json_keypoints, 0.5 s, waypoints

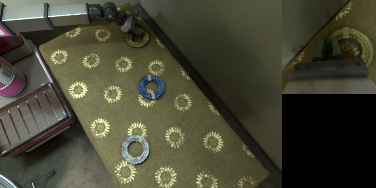R 402 901 786, 51 63 -59, 77 -63 0, 20. Camera 944 543 1571, -28 19 -94, 55 84 1
{"arm": {"points": [340.8, 825.6, 856.5, 386.6, 913.7, 786.2, 417.6, 888.4, 786.1]}}

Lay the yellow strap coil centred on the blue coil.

{"arm": {"points": [348.8, 823.4, 895.2, 396.0, 909.7, 824.1, 423.8, 886.9, 824.1]}}
